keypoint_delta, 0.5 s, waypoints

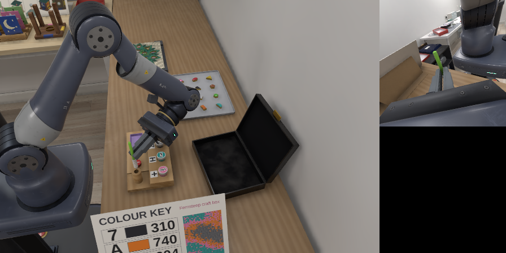R -165 624 526, -63 29 -72, -75 1 66, 7. Base. Camera 758, -2 70 71, 100 2 0

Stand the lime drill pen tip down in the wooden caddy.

R499508500502500498495499504 B500500500
